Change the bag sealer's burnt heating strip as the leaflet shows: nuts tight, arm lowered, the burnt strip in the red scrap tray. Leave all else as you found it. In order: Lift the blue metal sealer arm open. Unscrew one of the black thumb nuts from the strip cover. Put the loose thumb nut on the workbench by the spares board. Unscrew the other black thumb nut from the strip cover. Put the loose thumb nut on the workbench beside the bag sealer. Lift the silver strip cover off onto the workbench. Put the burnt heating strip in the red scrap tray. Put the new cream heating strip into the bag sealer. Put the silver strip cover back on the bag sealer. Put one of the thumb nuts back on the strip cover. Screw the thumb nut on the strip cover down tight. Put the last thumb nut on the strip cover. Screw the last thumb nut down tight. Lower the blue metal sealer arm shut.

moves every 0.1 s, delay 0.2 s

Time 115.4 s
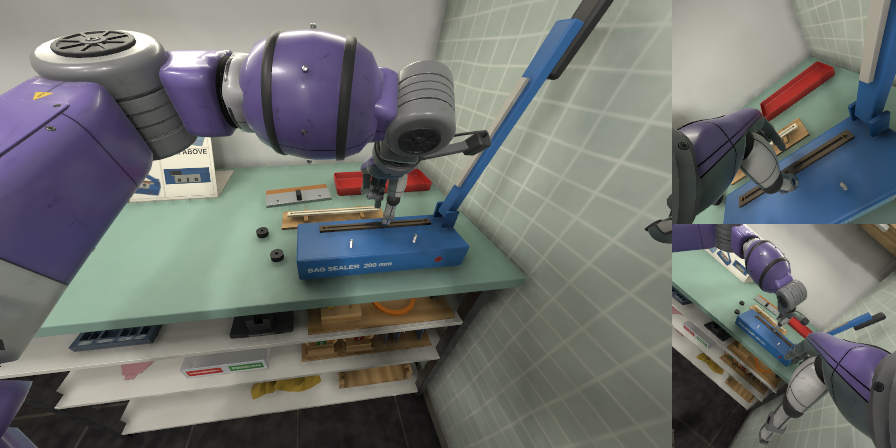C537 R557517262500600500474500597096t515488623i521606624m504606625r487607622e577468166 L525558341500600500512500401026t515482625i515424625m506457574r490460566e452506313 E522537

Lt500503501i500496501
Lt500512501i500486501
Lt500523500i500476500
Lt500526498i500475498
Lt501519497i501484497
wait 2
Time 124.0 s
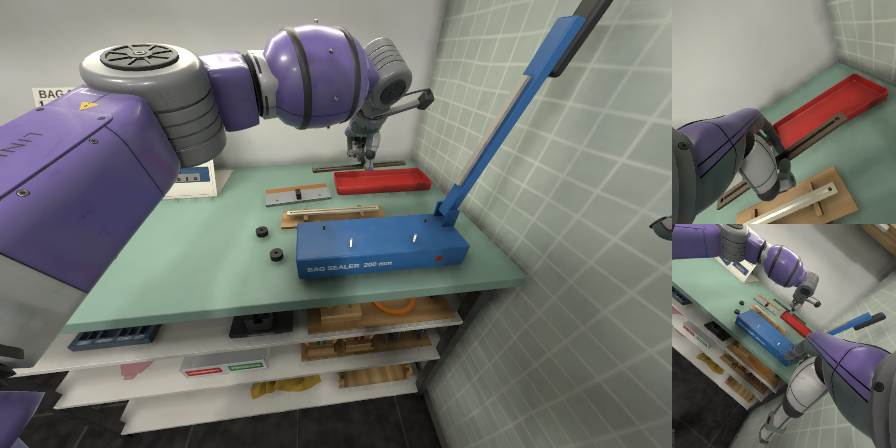C537 R557516262500600500474500597096t515488623i521606624m504606625r487607622e577468166 L519553378500600499519499402004t518467606i518440607m506456563r490457556e460509313 E522537

L499500500501500500500
Lt499494496m500499500r500499500
L500500500
hold
hold
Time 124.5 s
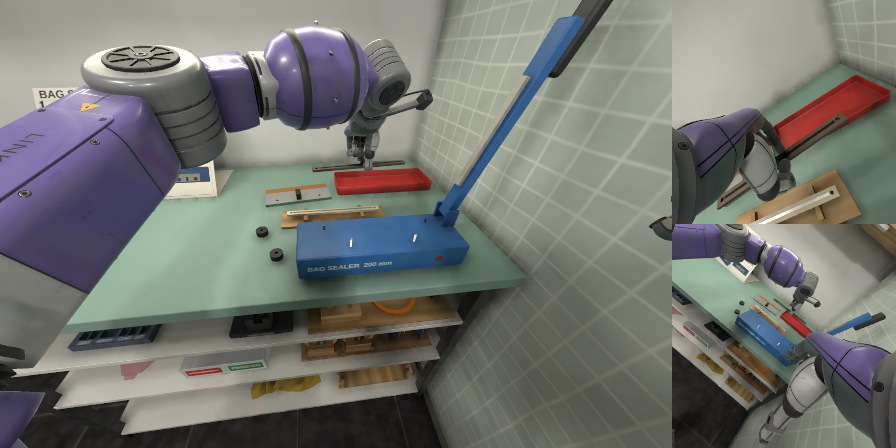C537 R557516262500600500474500597096t515488623i521606624m504606625r487607622e577468166 L519553379500600500519500402004t518467606i518440607m506455563r490457556e460509313 E522537

hold
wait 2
B504501498
B515505494
L501501501 B531509487
B545513482
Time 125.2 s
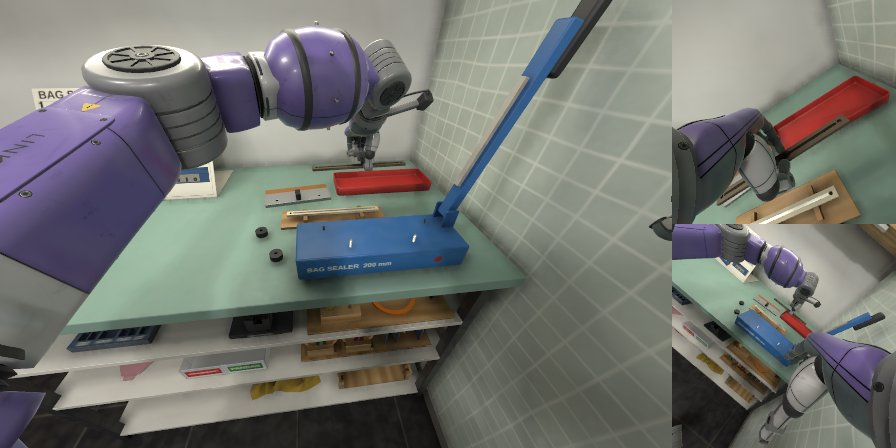C537 R557516262500600500474500597096t515488623i521606624m504606625r487607622e577468166 L520553379500600500519500402004t518467606i518440608m506455563r490457556e460509313 E522537

B552514478
B551514479
B543512482
B529509488
hold
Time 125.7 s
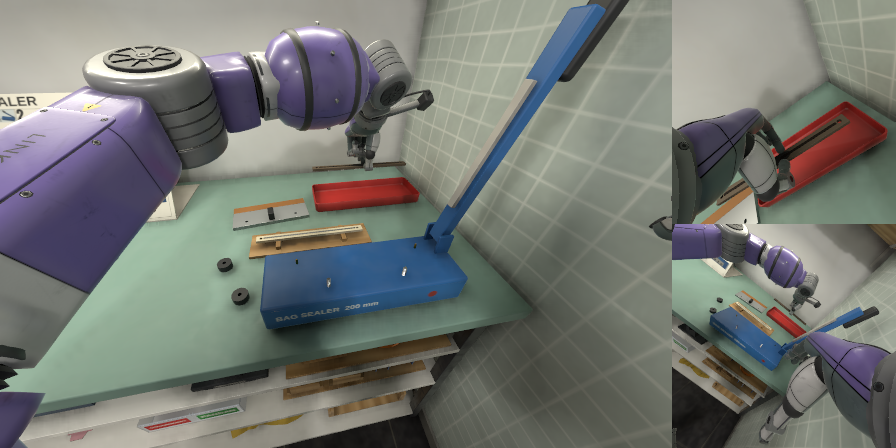C537 R557516262500600499474501597096t515488623i521606624m504606625r487607622e577467163 L520553379500600500519500402004t518467606i518440608m506455563r490457556e459509310 E522537

hold
hold
hold
hold
hold
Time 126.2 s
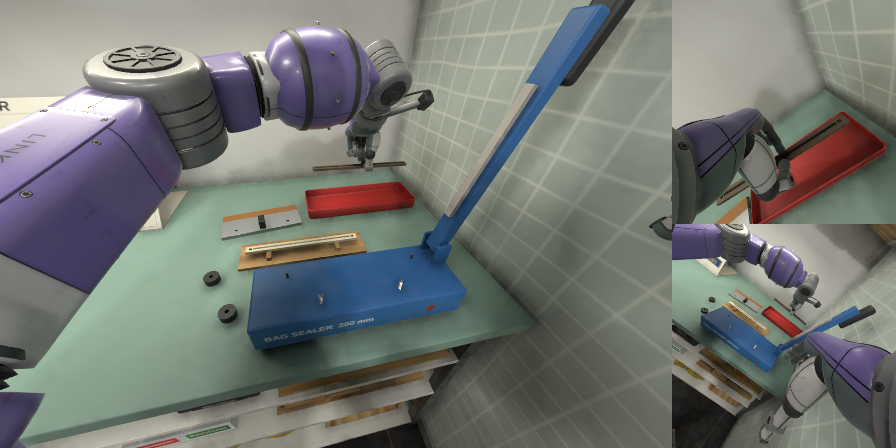C537 R557516262500600500474500597096t515488623i521606624m504606625r487607622e577468167 L520553379500600500519500402004t518467606i518440608m506455563r490457556e460509314 E522537

hold
hold
hold
L501500508
L501502515500499500500
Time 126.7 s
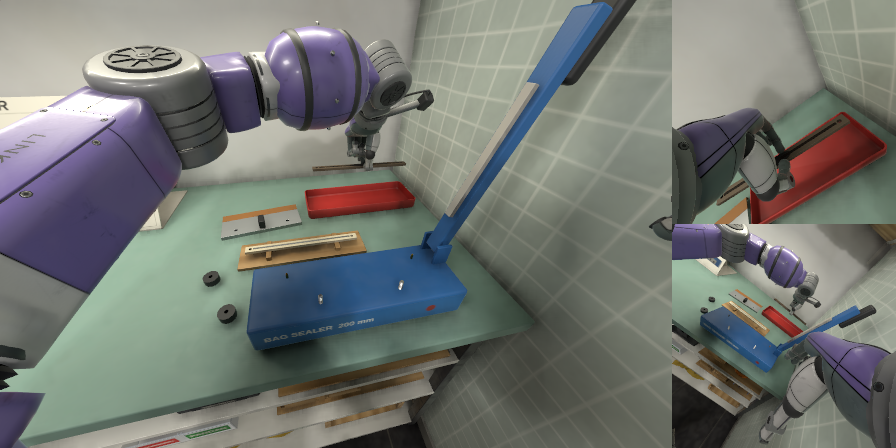C537 R557516262500600500474500597096t515488623i521606624m504606625r487607622e577468166 L520553379500600500519500402004t518467606i518440608m506455563r490457556e460509313 E522537

L502513518500498500500
L502523518
L502529511
L501528504
L500521500
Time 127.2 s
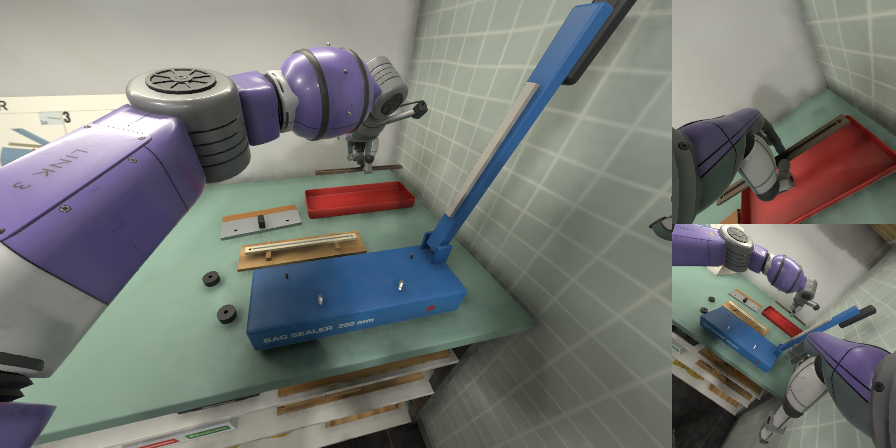C537 R557516262500600500474500597096t515488623i521606624m504606625r487607622e577468166 L520560386500600499521499402004t518467606i518440608m506455563r490457556e466513314 E522537

L499514500
L500506500t500494497i502508496
hold
L500500500
hold
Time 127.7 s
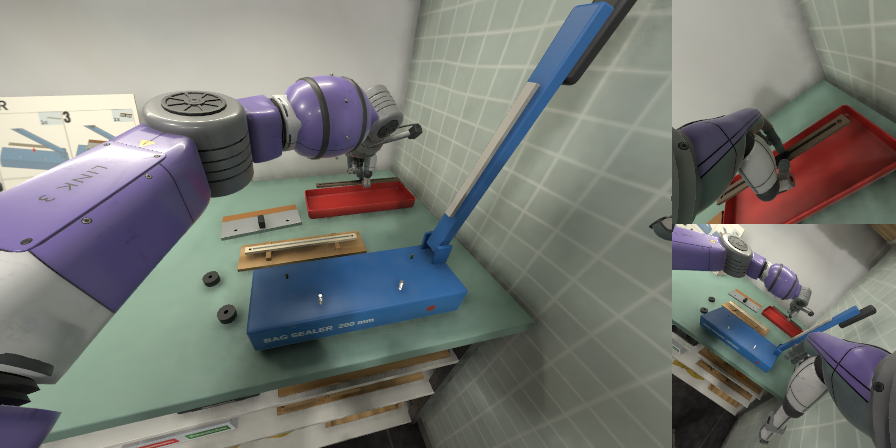C537 R557516262500600500474500597096t515488623i521606624m504606625r487607622e577468166 L520568387500600500521500402004t518467606i519440608m506455563r490457556e466518315 E522537

hold
hold
hold
L499499500
hold
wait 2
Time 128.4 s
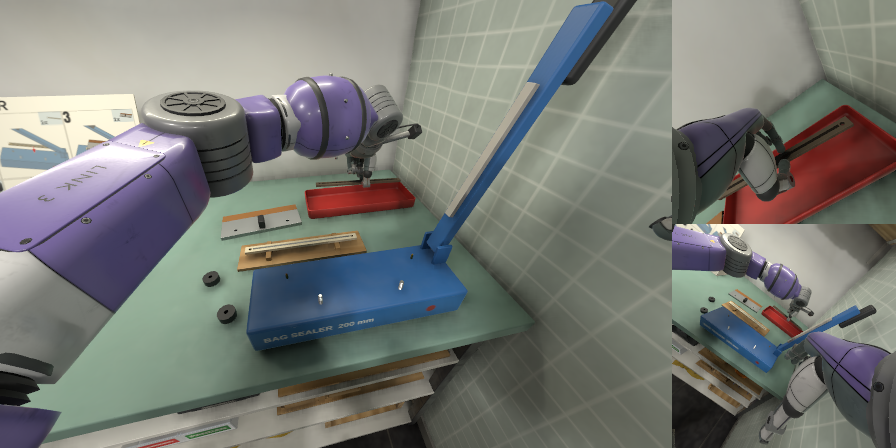C537 R557516262500600500474500597096t515488623i521606624m504606625r487607622e577468166 L520568387500600500521500402004t518467606i519440608m506455563r490457556e466518315 E522537

L500508498
L500516496e497503501
L500523497
L500522499
L500520500500501500500
L500515500
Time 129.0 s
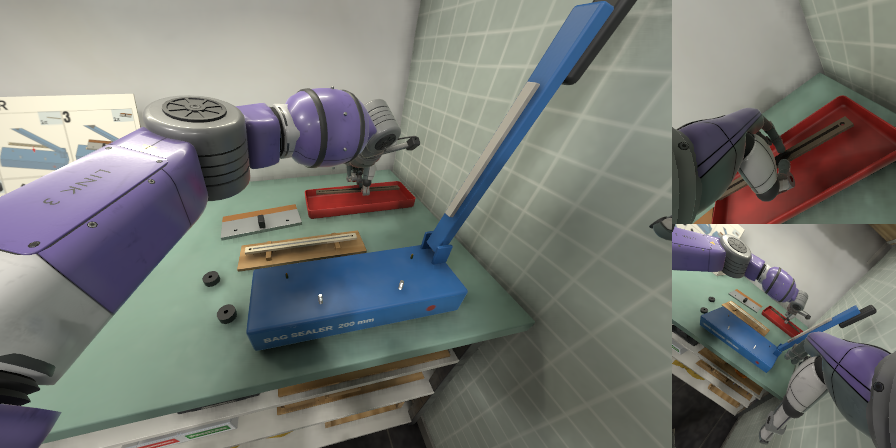C537 R557516262500600500474500597096t515488623i521606624m504606625r487607622e577468166 L520574386500600500521500402004t518467606i519440608m506455563r490457556e465520315 E522537

L500511500
L500509499
hold
L500501500
hold
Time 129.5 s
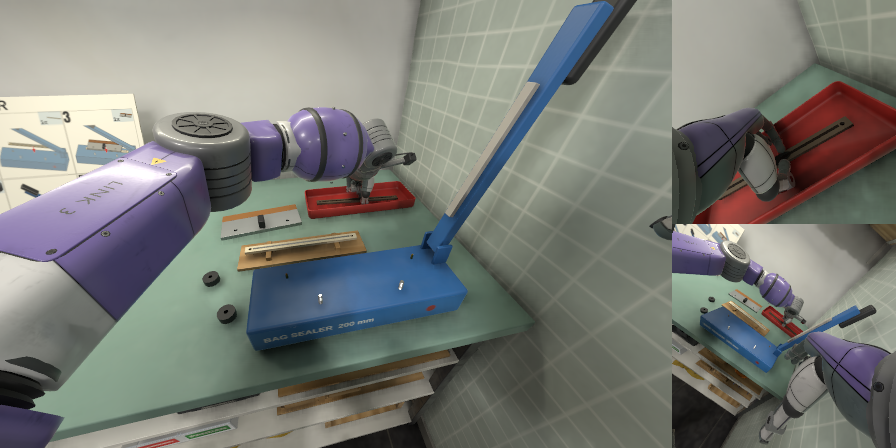C537 R557516262500600500474500597096t515488623i521606624m504606625r487607622e577468166 L520581385500600500520500402004t518467606i519440608m506455563r490457556e465524315 E522537

hold
L500501500t500496498i500506497
Lt500498499i500502499
L500501500t500501500i500499500
Lt500502500
Lt500503500i500498500
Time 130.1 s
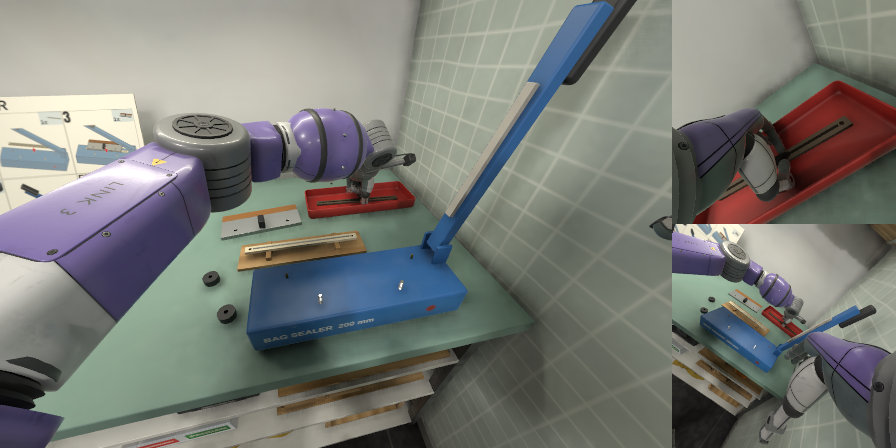C537 R557516262500600500474500597096t515488623i521606624m504606625r487607622e577468166 L520581385500600500520500402004t517467606i518440608m506455563r490457556e465524316 E522537

L500499500t500503500i500497500
L500490500t500506500i500493500m500501502r500501502
L500478500t500504500i499492500m500501505r500501505
L500464500i499496500m500500506r500501505
L500454500i499499500m500500506r500501505e502476497
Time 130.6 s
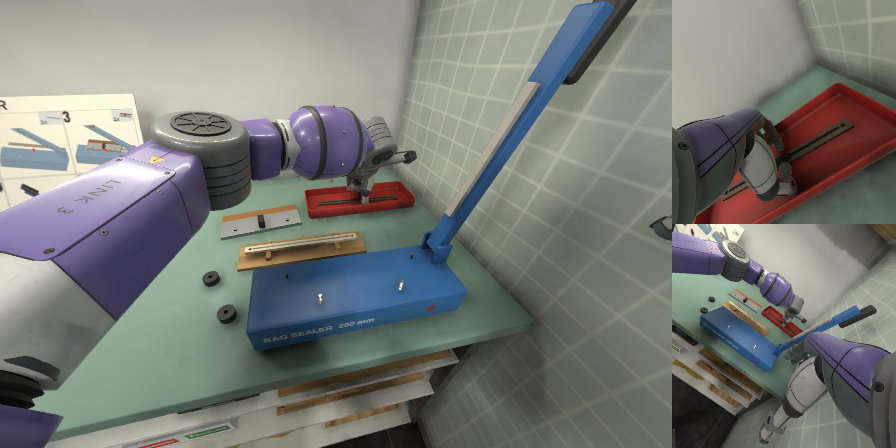C537 R557516262500600500474500597096t515488623i521606624m504606625r487607622e577468166 L520579385500600500520500402013t517473606i519435608m506455564r490457557e465523315 E522537

L500451500i499501500m500500505r500501505e504474496
L501455500m500501505r500501504
L500466500r500501503
L500479500
L500490500
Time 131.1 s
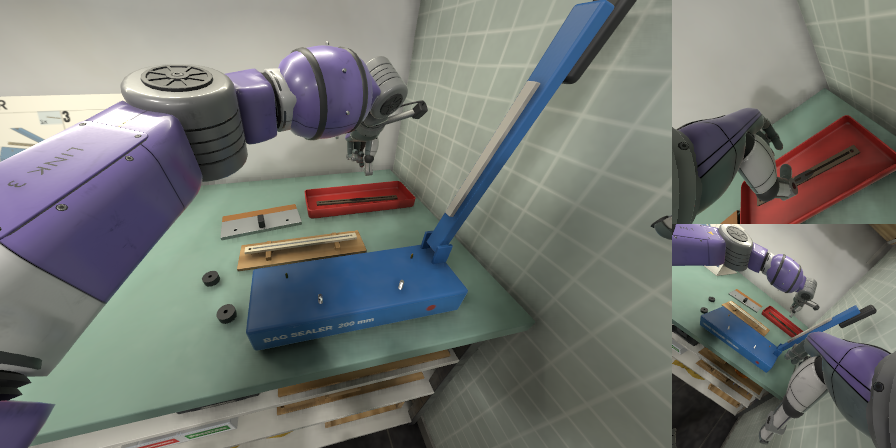C537 R557516262500600500474500597096t515488623i521606624m504606625r487607622e577468166 L520556385500600500520500402014t517474606i517432608m506456573r490459565e465513314 E522537

hold
hold
B499500501
B491498504
B477495511
B461492520
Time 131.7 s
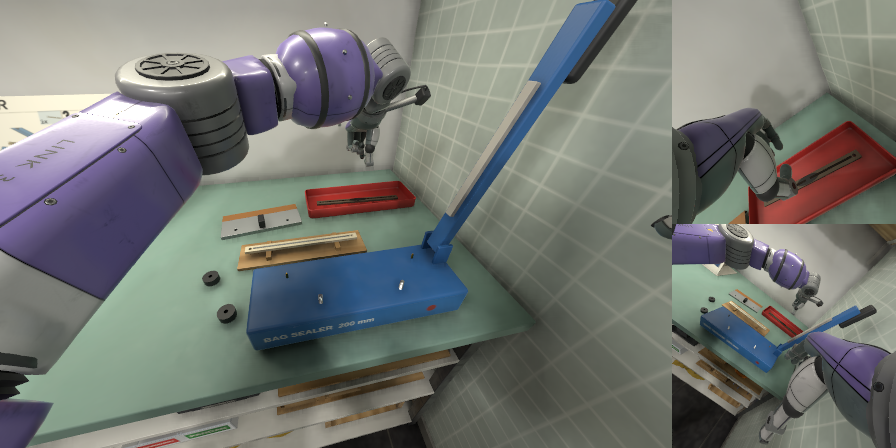C537 R557516262500600500474500597096t515488623i521606624m504606625r487607622e577468166 L520552385500600500520500402014t517474606i517432608m506456574r490459565e466510313 E522537

B449490526
B444489528
B447489526
B456491522
B470494515
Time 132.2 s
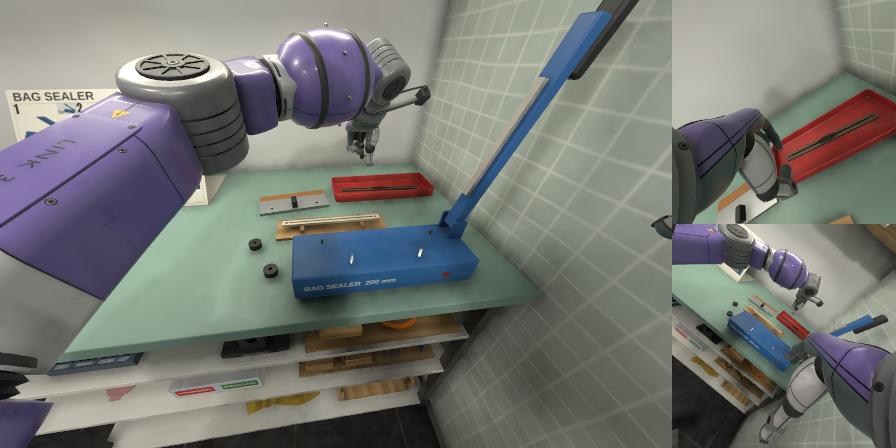C537 R557516262500600500474500597096t515488623i521606624m504606625r487607622e577468168 L520552385500600500520500402014t517474606i517432608m506456574r490459565e468510317 E522537

B486497508
hold
hold
hold
hold
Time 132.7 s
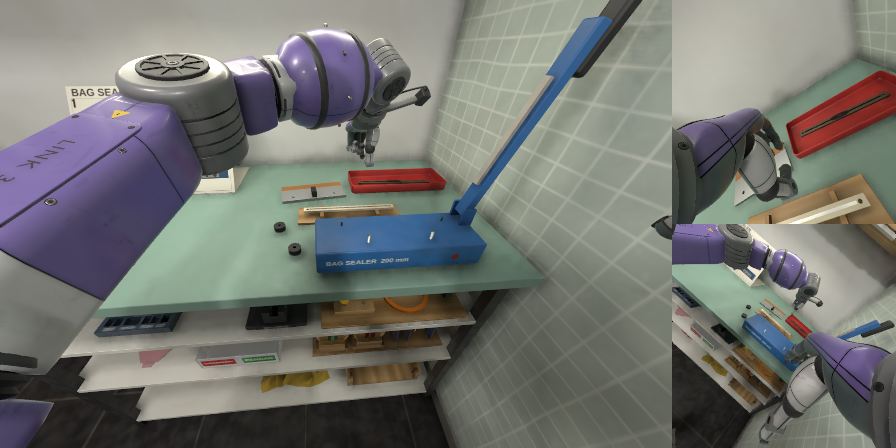C537 R557516262500600500474500597096t515488623i521606624m504606625r487607622e577468165 L520552385500600500520500402014t517474606i517432608m506456574r490459565e466510313 E522537

hold
hold
hold
L496500492500502500500i500499500
L491500482500504500500
L485502471500506500500
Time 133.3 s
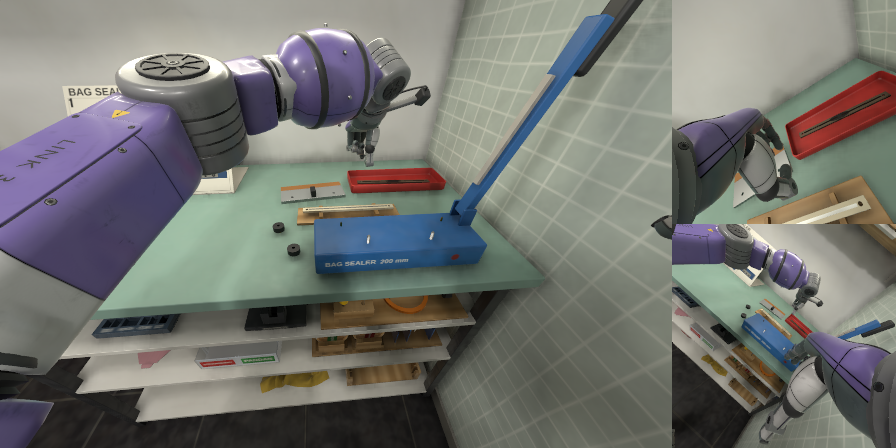C537 R557516262500600500474500597096t515488623i521606624m504606625r487607622e577468166 L520552385500600500520500402014t517474606i517432608m506456574r490459565e466510313 E522537

L483507465500507500500
L486519472499506500500e464504499
L491529483499504500500e478508500
L497528493
L499519498
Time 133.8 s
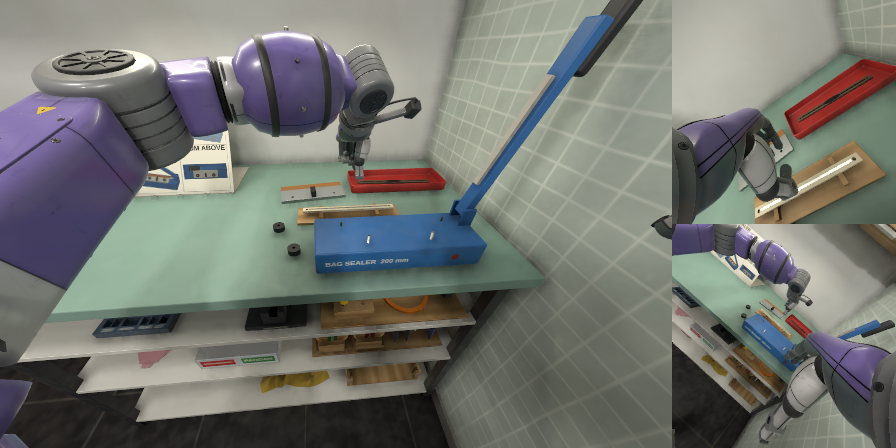C537 R557516262500600500474500597096t515488623i521606624m504606625r487607622e577468166 L514556372500600501510501401015t517474606i517432608m506456574r490459565e448510314 E522537

L500509499
L500503500
hold
hold
hold
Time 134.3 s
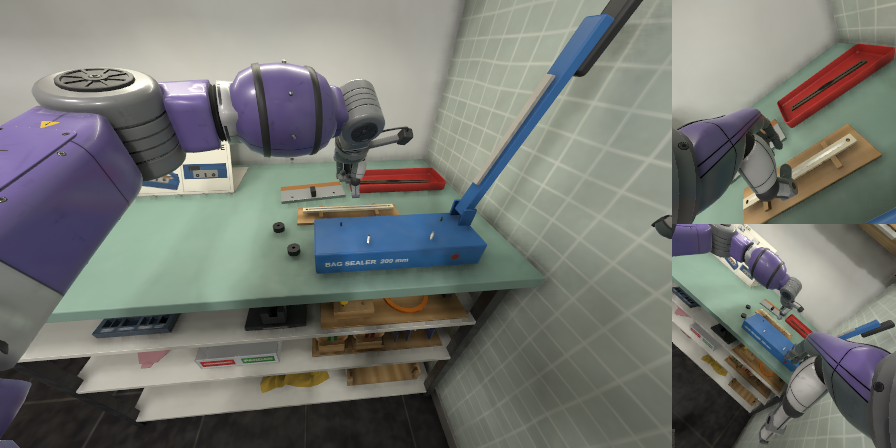C537 R557516262500600500474500597096t515488623i521606624m504606625r487607622e577468166 L513564370500600500509500400015t517474606i517432608m506456574r490459565e446513314 E522537

hold
hold
L500500501
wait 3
L500507498
L501514497
L500518498
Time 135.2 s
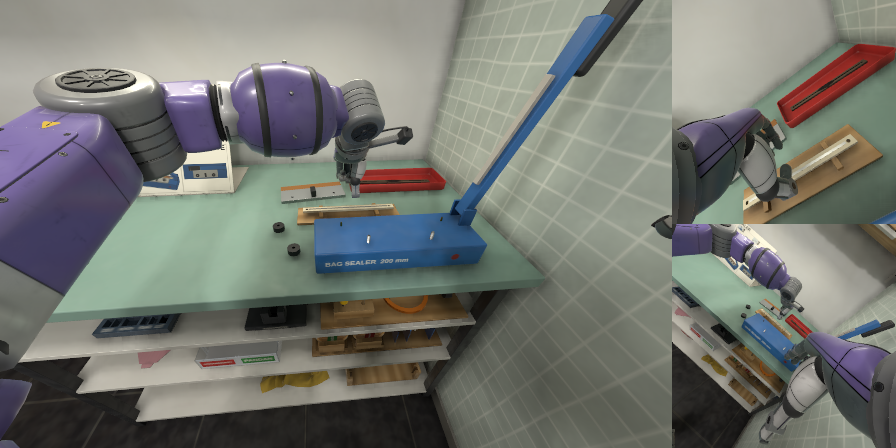C537 R557516262500600500474500597096t515488623i521606624m504606625r487607622e577468166 L513565371500600500509500400015t517474606i517432608m506456574r490459565e446513314 E522537

L500518499
L500518499
L500517500
L500515500
L500512500e500502500
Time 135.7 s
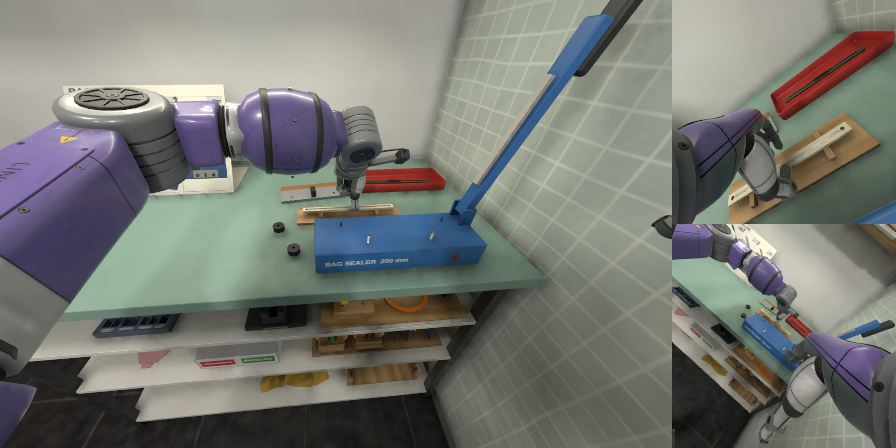C537 R557516262500600500474500597096t515488623i521606624m504606625r487607622e577468166 L513574370500600500509500400015t517474606i517432608m506456574r490459565e446517315 E522537

L500507500
hold
hold
Lt500497500i500503500
Lt500495500i500505500
hold
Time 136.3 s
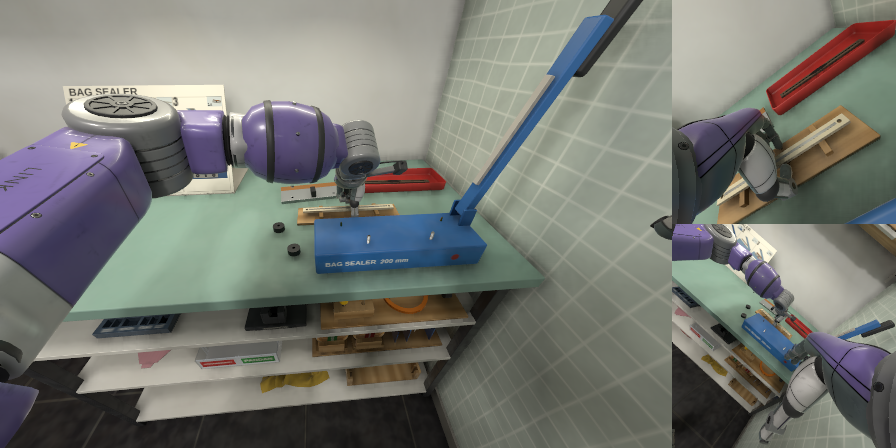C537 R557516262500600500474500597096t515488623i521606624m504606625r487607622e577468166 L513578370500600500509500400015t517474606i517432608m506456574r490459565e446519315 E522537

Li500505500
Li500505500
Lt500499500i501505500
Lt500498500i501505500
Li500501500
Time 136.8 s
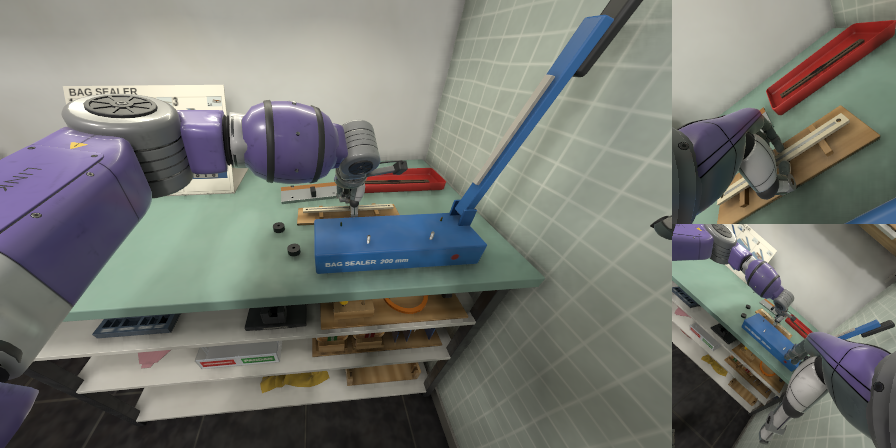C537 R557516262500600500474500597096t515488623i521606624m504606625r487607622e577468166 L513578370500600500509500400006t517469606i518439608m506456574r490459565e446519315 E522537

Lt500499499i500502498
Lt501496498i501505497m500500497r500500497
L500499500t501494497i501508496
L500494500i501507497m500500497
L500487500t500492497i501508496m500500497r500500497
L500476500m500500497
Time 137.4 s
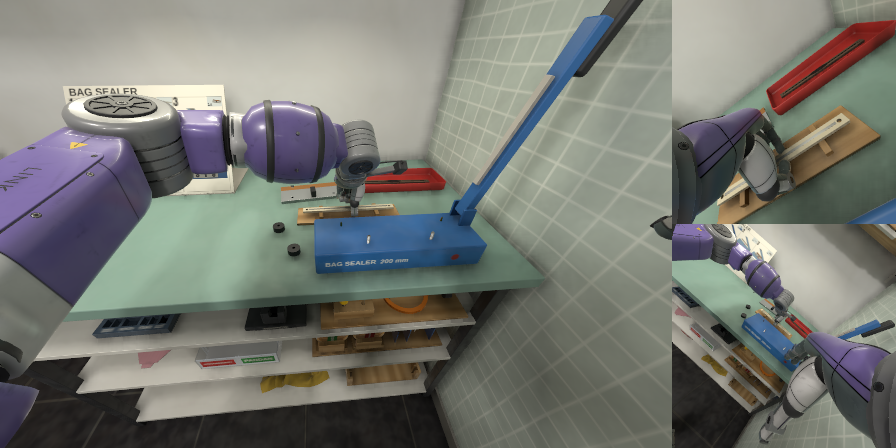C537 R557516262500600500474500597096t515488623i521606624m504606625r487607622e577468166 L513578370500600500509500400004t518468606i518441608m506456572r490459563e446519315 E522537

L500466500m500500497r500500497
L501456499i502509496m500500497r500499497
L504451495e504475495
L514460481m500500497r500499497
L525476467
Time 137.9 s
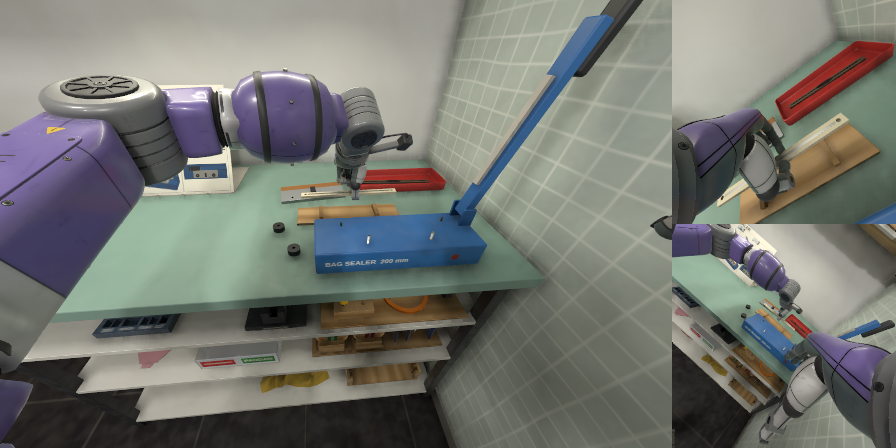C537 R557516262500600500474500597096t515488623i521606624m504606625r487607622e577468166 L513564370500600500509500400004t518467607i518441608m506456567r490459559e446514314 E522537

L532491459
L533498458m500499498r500499499e522491498
L534503457e525493498
L530508461e526498499
L520518474e517505501
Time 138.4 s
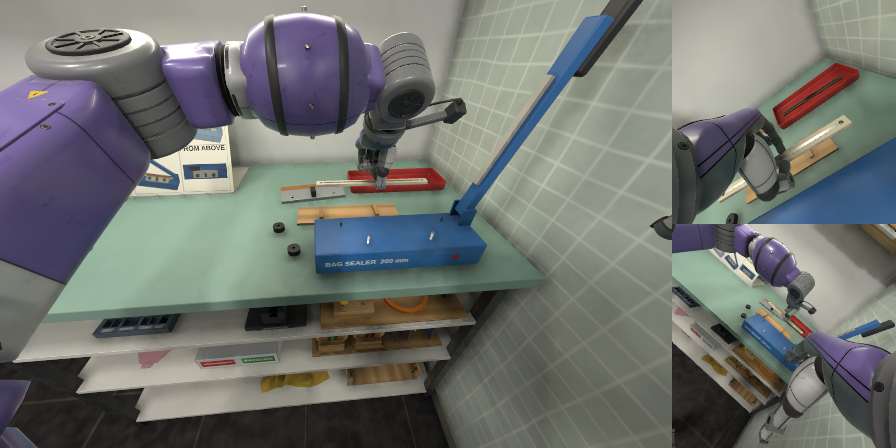C537 R557516262500600499474501597096t515488623i521606624m504606625r487607622e577468166 L526552354500600500509500400004t517467607i519441609m507456564r490458556e453505312 E522537

L508526490e508511503
L501524499e501511503
L499518500e499507502
L500509500
L500503500
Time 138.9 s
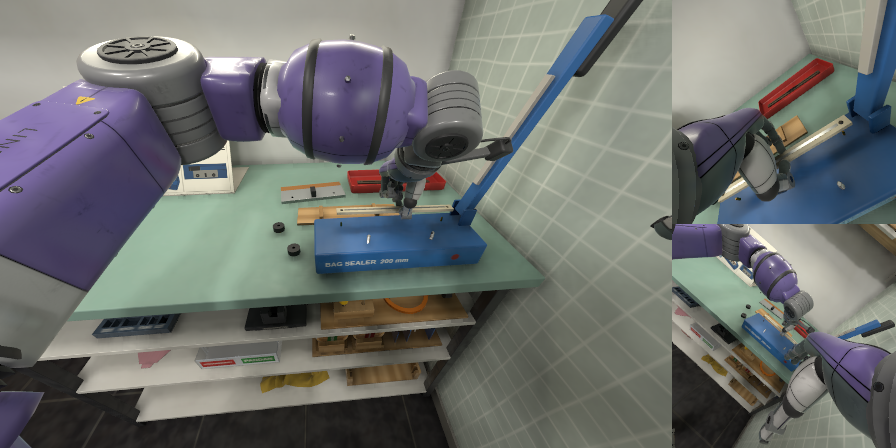C537 R557516261500600500474501597096t515488623i521606624m504606625r487607622e577468166 L534561342500600500509500400004t517467607i519441609m507455563r490457556e461508313 E522537

hold
hold
L500502500499498500500
L500505500499497500500
L500506500
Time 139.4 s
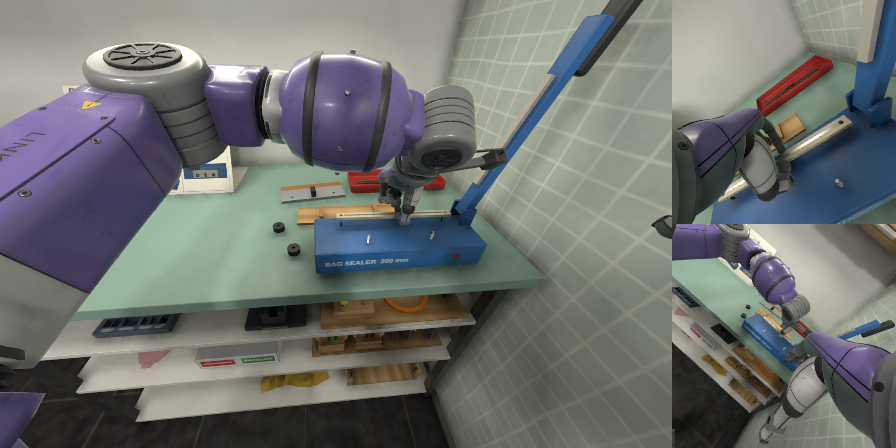C537 R557516262500600500474500597096t515488623i521606624m504606625r487607622e577468166 L534564343500600500509500400004t517467607i519441609m507455563r490457556e461508313 E522537

L500506500500499500500
L500506500
L500507500
L500505500
hold
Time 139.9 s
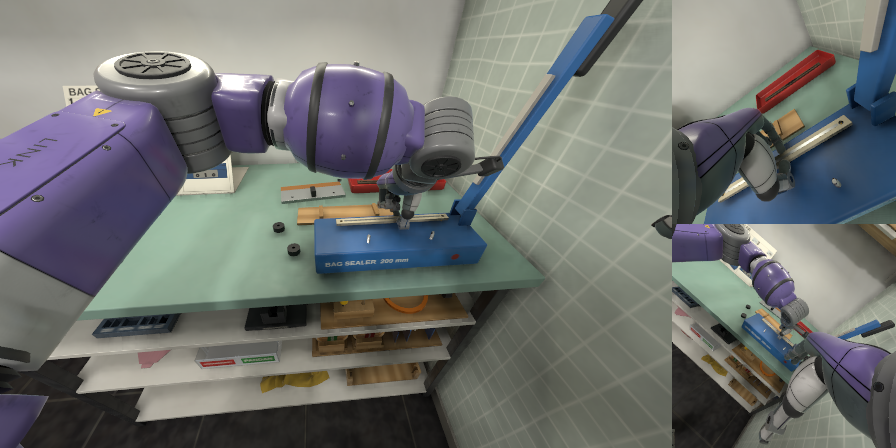C537 R557516262500600500474500597096t515488623i521606624m504606625r487607622e577468166 L534567343500600499512499401004t517467607i519441609m507455563r490457556e462510314 E522537

hold
L500496500500500499500
L500491500t502492496
L500489500501500498500
L499491500501500498500
L499495500
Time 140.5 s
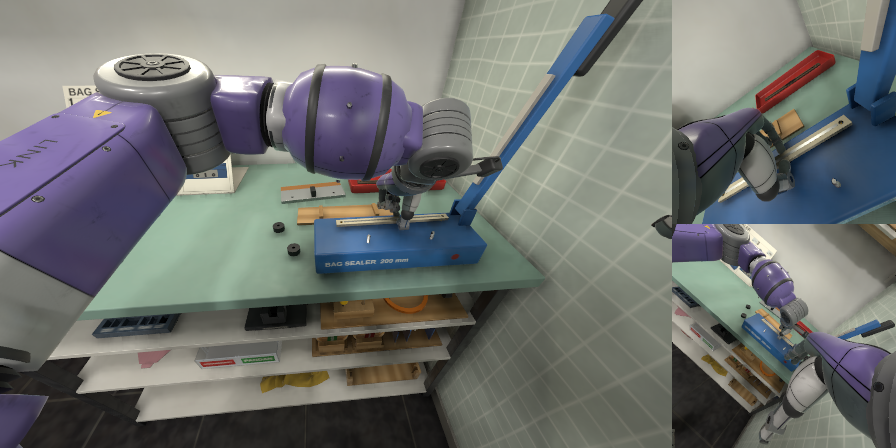C537 R557516262500600500474500597096t515488623i521606624m504606625r487607622e577468166 L534566343501600499512499401004t518467607i519441609m507455563r490457556e461510314 E522537

hold
hold
hold
L500501500500503502500
L501502500500505503500
L501503500500505503500
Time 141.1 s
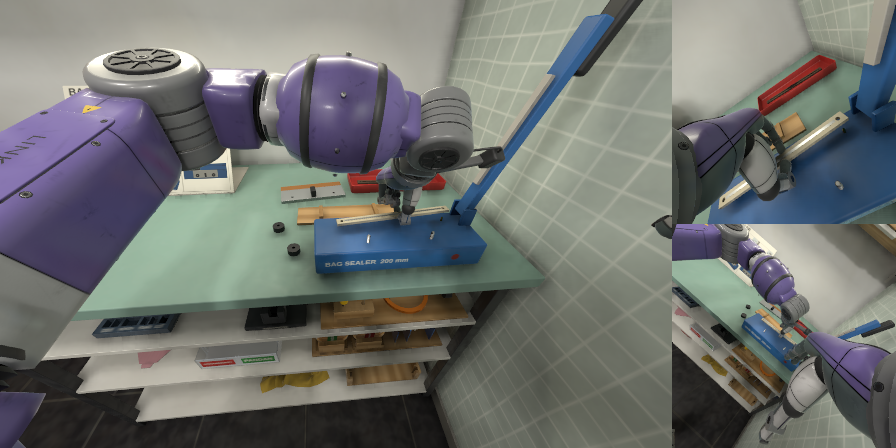C537 R557516262500600500474500597096t515488623i521606624m504606625r487607622e577468166 L534564343502600500512500401004t519467607i519441609m507455563r490457556e460509314 E522537

L500504500500503502500
L500504500500502501500
L500504500
L500506500
L500507500
